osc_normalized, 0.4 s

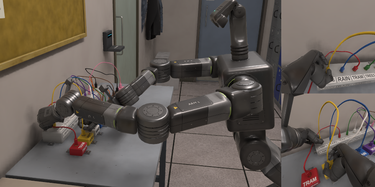R 644 189 873, 44 51 -74, 76 -65 1, 5, tips 19 32 107, 18 58 110, 6 45 62, -10 43 56, -22 42 51. L 765 175 892, 12 -66 -74, -99 -16 -1, 6, tips 18 -31 107, 18 -62 107, 6 -43 70, -10 -40 64, -21 -39 58. Base. Camera 260 1175 1376, 15 -94 -32, -99 -16 1

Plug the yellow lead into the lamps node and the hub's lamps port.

[0.000, 0.008, 0.027, 0.009, 0.003, 0.000, 0.82, -0.006, -0.004, -0.004, -0.004, 0.036, -0.006, 0.000, -0.006, 0.045, 0.001, -0.014, 0.037, -0.002, -0.007, 0.021, -0.003, -0.011, 0.030, 0.001, 0.005, 0.003, 0.83, -0.001, -0.002, -0.007, 0.003, 0.003, 0.006, 0.000, -0.001, 0.017, 0.000, 0.000, 0.000, 0.000, 0.000, 0.000, 0.000, 0.000, 0.000]
